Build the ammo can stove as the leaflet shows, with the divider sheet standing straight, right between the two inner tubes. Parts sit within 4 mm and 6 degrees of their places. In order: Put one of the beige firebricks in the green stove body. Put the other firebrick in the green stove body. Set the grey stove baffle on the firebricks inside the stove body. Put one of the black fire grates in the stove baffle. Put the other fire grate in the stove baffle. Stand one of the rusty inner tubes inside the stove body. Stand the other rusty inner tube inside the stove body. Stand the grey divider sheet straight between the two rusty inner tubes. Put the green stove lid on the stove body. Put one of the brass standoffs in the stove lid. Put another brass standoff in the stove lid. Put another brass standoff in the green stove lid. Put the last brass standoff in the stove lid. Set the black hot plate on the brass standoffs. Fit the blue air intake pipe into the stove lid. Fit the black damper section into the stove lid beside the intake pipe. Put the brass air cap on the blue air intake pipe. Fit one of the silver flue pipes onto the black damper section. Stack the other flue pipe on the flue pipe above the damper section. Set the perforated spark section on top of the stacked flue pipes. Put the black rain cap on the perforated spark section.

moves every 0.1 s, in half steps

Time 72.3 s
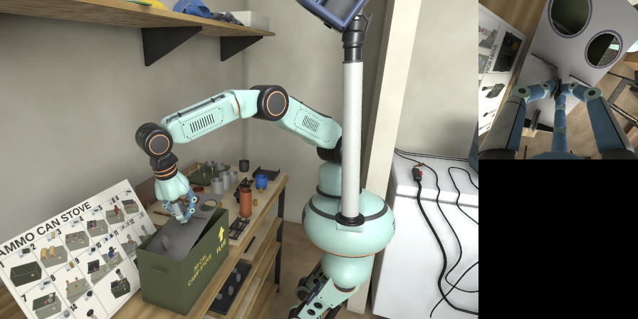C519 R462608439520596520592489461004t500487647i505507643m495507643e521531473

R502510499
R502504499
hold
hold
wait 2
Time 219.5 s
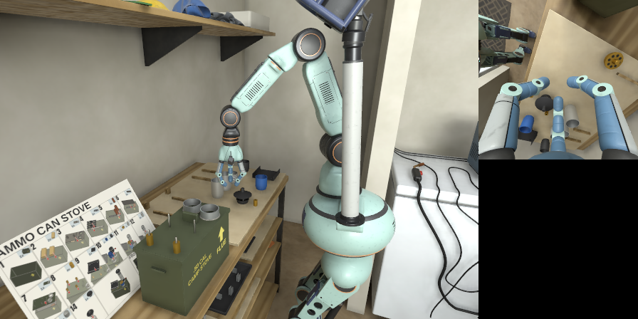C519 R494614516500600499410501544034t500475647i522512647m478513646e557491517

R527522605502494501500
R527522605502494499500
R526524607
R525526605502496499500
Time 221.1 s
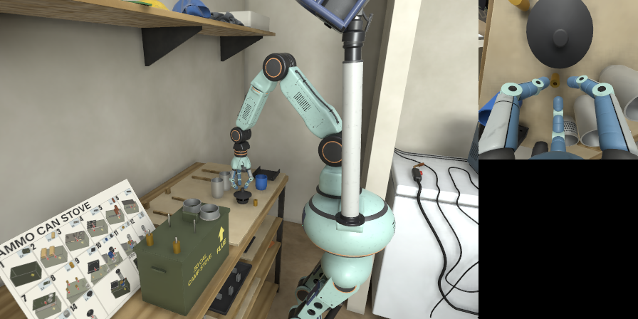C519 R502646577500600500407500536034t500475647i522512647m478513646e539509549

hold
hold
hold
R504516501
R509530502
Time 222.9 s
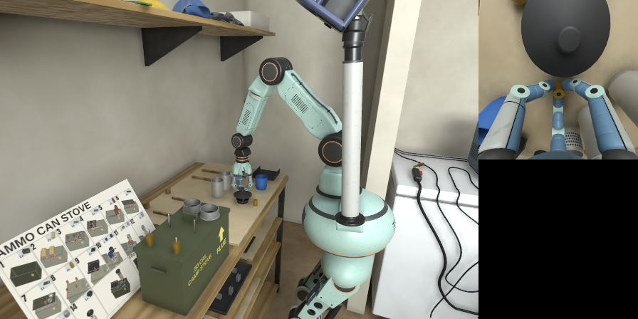C519 R503653577500600500407500536014t500486647i513508647m485508647e535513552

Rt500503499i495497498m504498498
R500502500t500507497i490494495m509495495
Rt500510495i487493492m511494493
Rt500507496i490495494m509495495
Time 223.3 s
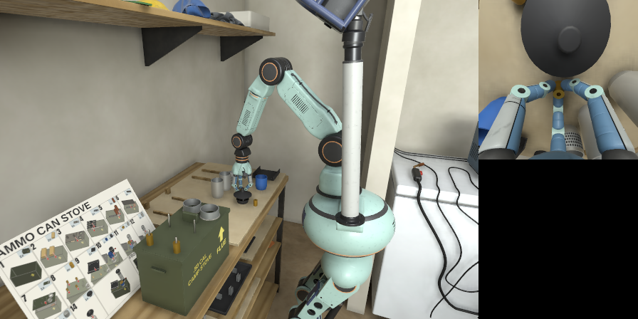C519 R503653577500600500407500536012t500487646i512506646m487508646e535513552

hold
hold
Rt500507497
Ri490495495m510494495
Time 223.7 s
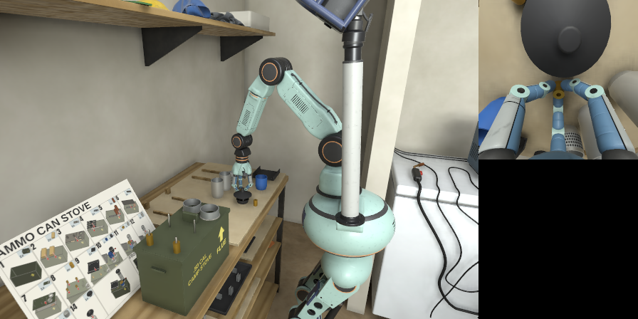C519 R503653577500600500407500536012t500487646i512506646m486508646e535513552

hold
R500496500t500508496i489495494m510494494
R500480500
R499460496i489494494m511494494
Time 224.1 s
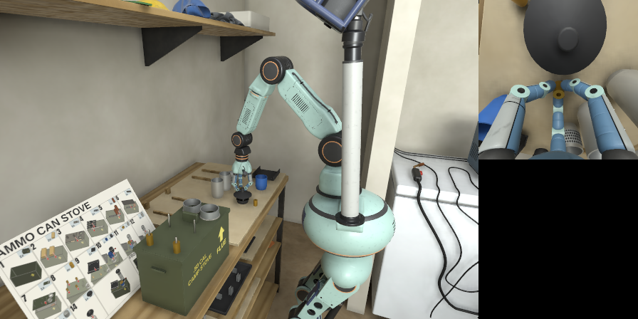C519 R503650577500600500407500536012t500487646i512506646m486508646e536512551

R494440481m511493494
R486428460i488494494
R478430440t500509496i487493493m513492493
R473440423
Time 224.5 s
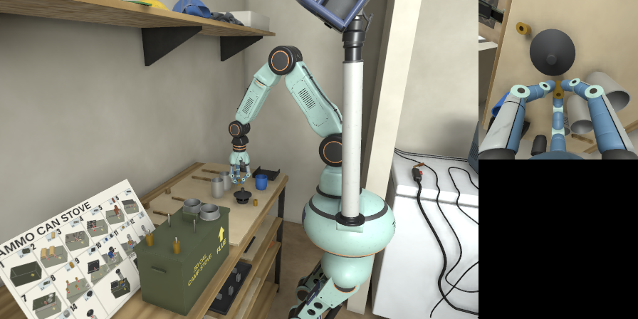C519 R500636567500600500407500536012t500487646i512506646m487507646e543503542

R468448414
R467454410t500510495i487494493
R466458408
R465462406
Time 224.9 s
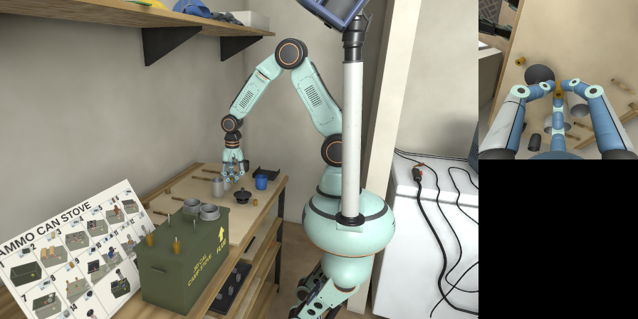C519 R492626547500600500407500536012t500487646i512506646m487507646e546498530

R465464404
R463464405
R464464407499500502500
R465464406
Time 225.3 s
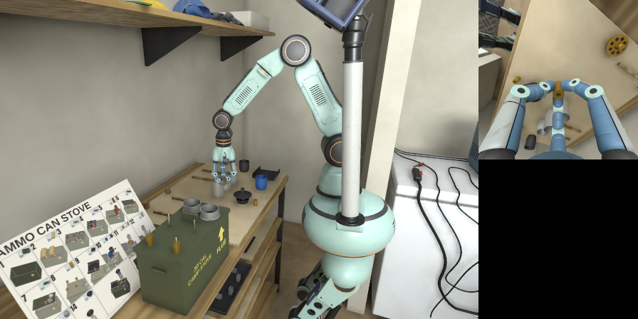C519 R484618526500600501407499536012t500487646i512506646m487507646e548495522

R465464406
R465464406
R465466406
R465464406
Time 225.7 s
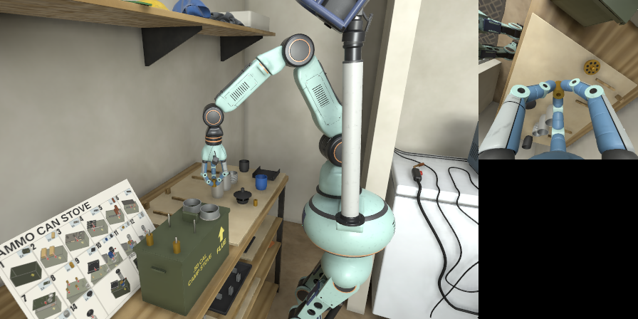C519 R477610506500600501407499536012t500487646i512506646m487507646e547495514

R464464407
R464464407
R466466408
R465464406
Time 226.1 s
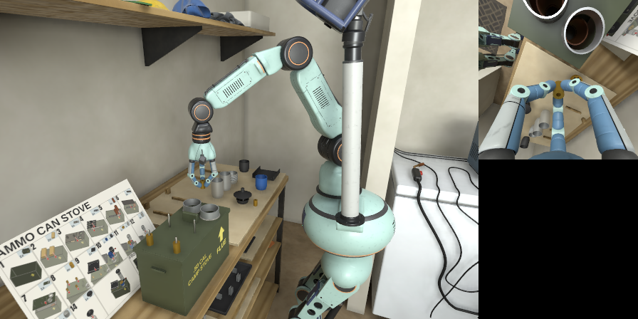C519 R469602485500600501407499536012t500487646i512506646m487507646e544498507

R465464406
R465466406
R465468406
R465470406
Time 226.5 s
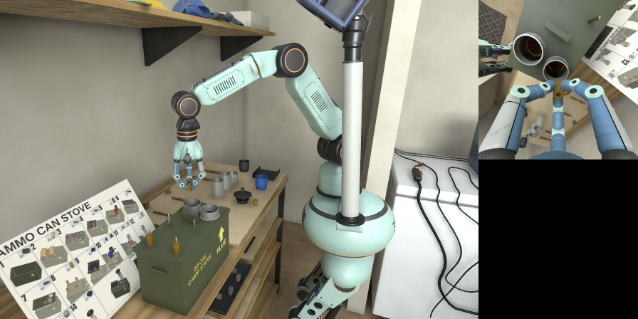C519 R461595464500600501407499536012t500487646i512506646m487507646e538503498

R464474402
R464482402
R467498410
R471514423
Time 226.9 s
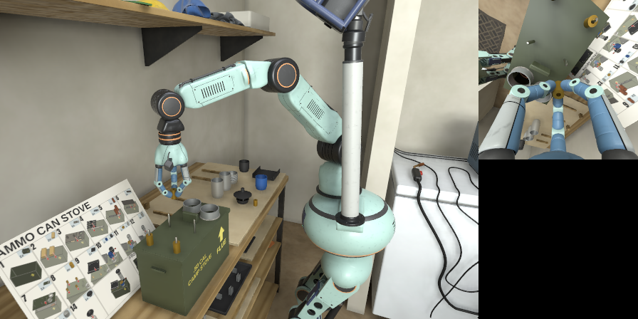C519 R454592444500600501407500535012t500487646i512506646m487507646e530513487

R482526453
R492530480
R496520495
hold
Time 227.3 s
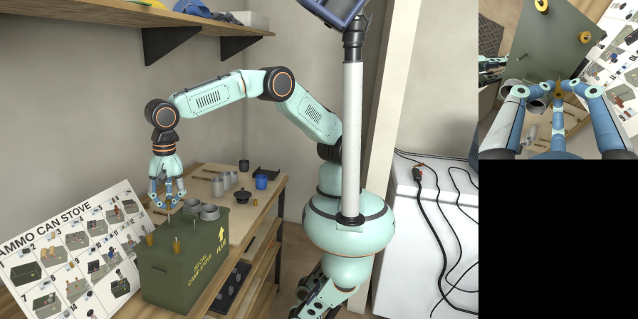C519 R452597439500600501406499535012t500487646i512506646m487507646e526519482

hold
hold
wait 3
R500502500
R498506501501500498500
